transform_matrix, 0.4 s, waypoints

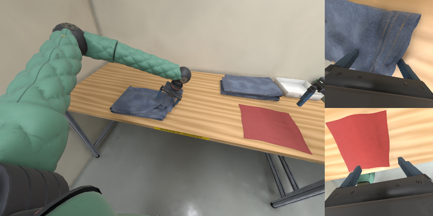R 747 -460 983, 0 0 -100, 10 -100 0, 105. L 729 218 838, -4 42 -91, 9 -90 -42, 110. Base. Head 20 42. Camera 141 26 1338, 69 26 -67, 34 -94 -1
right matrix: 0.995 0.099 -0.005 0.747 0.099 -0.995 -0.004 -0.460 -0.005 0.003 -1.000 0.983; gripper: 0.105
left matrix: 0.995 0.087 -0.038 0.729 0.095 -0.904 0.418 0.218 0.002 -0.420 -0.908 0.838; gripper: 0.110
base: 0.000 0.000 0.000
head: 0.351 0.731

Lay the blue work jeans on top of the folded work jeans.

right matrix: 0.995 0.099 -0.005 0.748 0.099 -0.995 -0.003 -0.460 -0.006 0.003 -1.000 0.983
left matrix: 0.995 0.087 -0.038 0.728 0.095 -0.912 0.400 0.234 0.001 -0.402 -0.916 0.836
